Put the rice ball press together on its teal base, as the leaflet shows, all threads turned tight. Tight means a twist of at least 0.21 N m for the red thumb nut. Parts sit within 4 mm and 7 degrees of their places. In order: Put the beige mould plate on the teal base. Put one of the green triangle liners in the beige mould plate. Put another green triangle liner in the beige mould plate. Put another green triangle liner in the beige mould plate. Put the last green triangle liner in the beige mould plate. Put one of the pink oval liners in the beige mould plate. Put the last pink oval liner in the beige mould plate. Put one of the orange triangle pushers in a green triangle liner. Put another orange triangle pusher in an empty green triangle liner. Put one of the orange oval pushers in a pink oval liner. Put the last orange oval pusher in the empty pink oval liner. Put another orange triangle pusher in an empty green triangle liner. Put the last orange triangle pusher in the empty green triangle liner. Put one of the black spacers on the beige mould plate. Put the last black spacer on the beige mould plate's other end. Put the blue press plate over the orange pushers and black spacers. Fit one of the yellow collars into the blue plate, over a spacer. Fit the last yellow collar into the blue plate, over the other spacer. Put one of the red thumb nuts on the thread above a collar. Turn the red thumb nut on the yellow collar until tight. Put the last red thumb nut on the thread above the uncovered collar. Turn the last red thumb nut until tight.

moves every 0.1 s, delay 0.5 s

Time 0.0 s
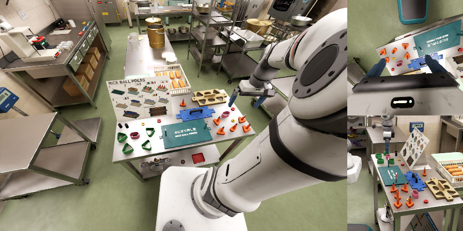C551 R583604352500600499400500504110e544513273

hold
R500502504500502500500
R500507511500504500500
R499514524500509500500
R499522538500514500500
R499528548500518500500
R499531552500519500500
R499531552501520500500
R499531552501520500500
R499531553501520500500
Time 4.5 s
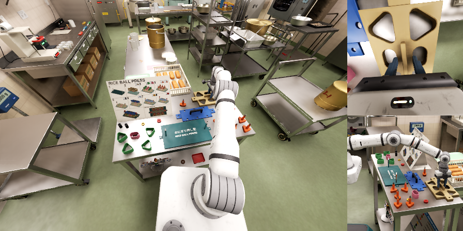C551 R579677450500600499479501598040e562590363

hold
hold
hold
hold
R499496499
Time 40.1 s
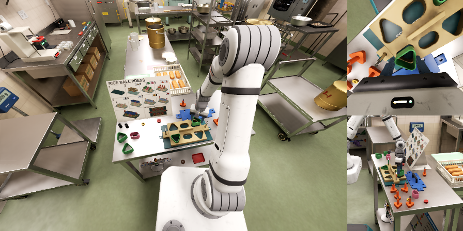C551 R541666374500600500405500531057e541529323

R500511500
R500513500
R500514500
R500513500
R500509500
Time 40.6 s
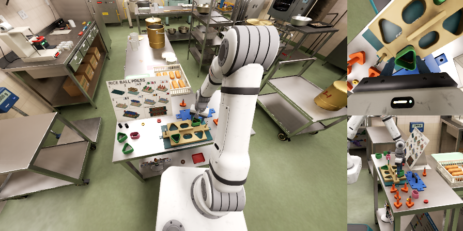C551 R541667374500600500405500532057e541530324

hold
R500502499
hold
hold
R500501500499500500514
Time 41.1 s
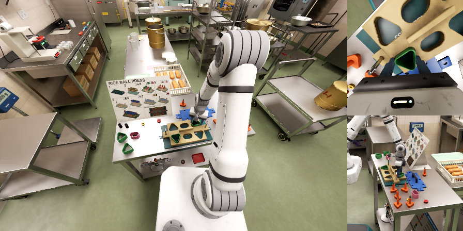C551 R541674374500600500405500531057e541533329

hold
R500500500
R500498499
R500493499
R498488499
R490481496500497500500
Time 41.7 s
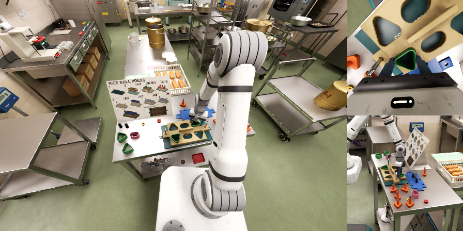C551 R541674375500600499405500532069e541534330

R479476491500493500500
R465475486500489500500
R455478482500486500500
R449482479500485500500
R448483479500484500500
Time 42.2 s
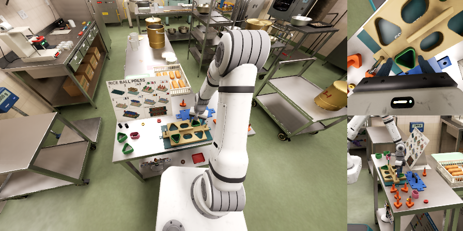C551 R539670374500600499405500530071e540531326

R448483479500484501500
R447483479500483501500
R446487479500483501500
R446491478499483500500
R445496478499484500500
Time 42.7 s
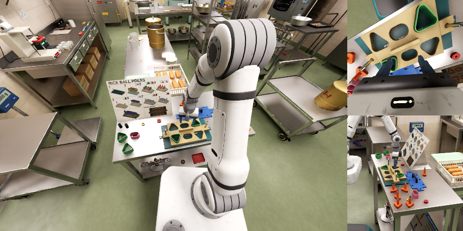C551 R518660365501600500400501508071e530524314

R445499478500483501500
R445503478500483501500
R445506479500483501500
R445511479499484500500
R446515479499484500500
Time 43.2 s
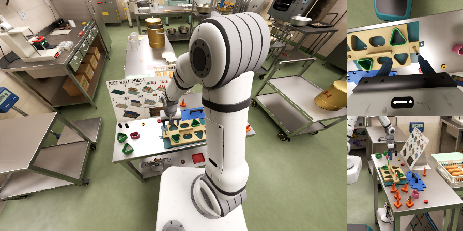C551 R495654355501600500402501482071e523521306

R447517479500484501500
R447517479500483501500
R447517479500483501500
R447517479500484501500
R449517480500485501500
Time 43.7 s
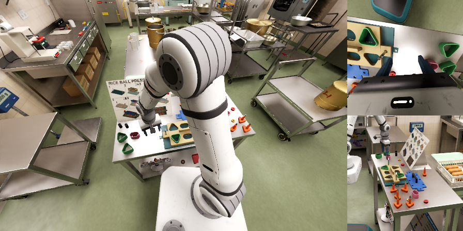C551 R468657344501600500411501455071e509524303

R453516481500485500500
R463512486500489500500
R475508491499493501500
R489503495499496501500
hold
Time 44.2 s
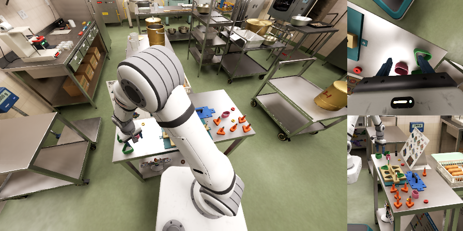C551 R439666332501600500429501430071e488534302

hold
R500500500
hold
R500504500500501500500
R501512500
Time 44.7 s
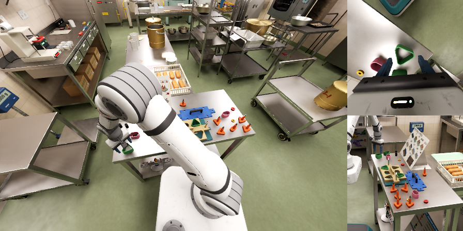C551 R428670328501600499438500421071e481539300

R501518500
R501518501
R500512500
R500506500
hold
hold
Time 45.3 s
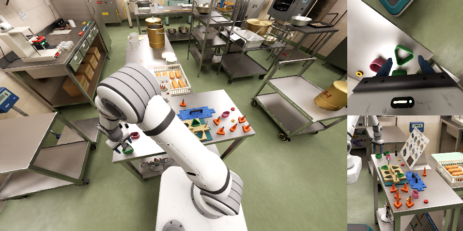C551 R428672328501600499438500422071e480540301

hold
R500499500501501500483
hold
R500500500500500500500
hold
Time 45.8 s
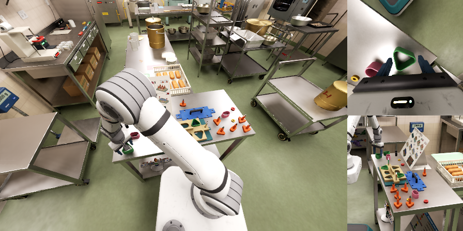C551 R428677328501600499438500422071e477543302

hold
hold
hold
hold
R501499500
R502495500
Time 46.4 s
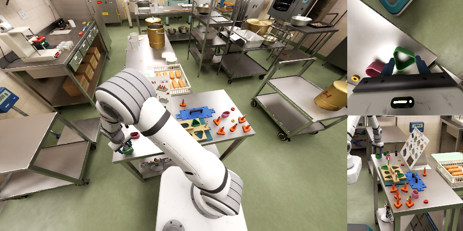C551 R428677328501600500437500422057e477543302

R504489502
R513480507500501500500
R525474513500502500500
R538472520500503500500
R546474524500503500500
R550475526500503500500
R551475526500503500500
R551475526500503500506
